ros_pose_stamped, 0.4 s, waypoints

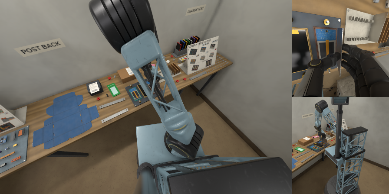R 626 20 102, 16 -39 -91, 32 -85 42, 0, tips 0 -11 175, 30 11 178, 0 11 178, -30 11 178. Base. Camera 8 194 805, 52 -7 -85, -14 -99 0
pose: {position: {x: 0.6261, y: 0.0198, z: 0.1017}, orientation: {x: 0.960, y: 0.178, z: 0.044, w: 0.213}}
gripper: {position: 0.0000}
thumb: {thumb_x: 0.0000, thumb_y: -0.0106, thumb_z: 0.1746}
index: {index_x: 0.0303, index_y: 0.0107, index_z: 0.1778}
middle: {middle_x: 0.0000, middle_y: 0.0106, middle_z: 0.1781}
ring: {ring_x: -0.0303, ring_y: 0.0111, ring_z: 0.1776}
base: {forward: 0.0000, left: 0.0000, turn_left: 0.000}

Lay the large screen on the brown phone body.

pose: {position: {x: 0.6187, y: 0.0280, z: 0.0979}, orientation: {x: 0.960, y: 0.177, z: 0.042, w: 0.212}}
thumb: {thumb_x: 0.0000, thumb_y: -0.0006, thumb_z: 0.1699}
index: {index_x: 0.0303, index_y: 0.0056, index_z: 0.1754}
middle: {middle_x: 0.0000, middle_y: 0.0036, middle_z: 0.1755}
ring: {ring_x: -0.0303, ring_y: 0.0060, ring_z: 0.1757}
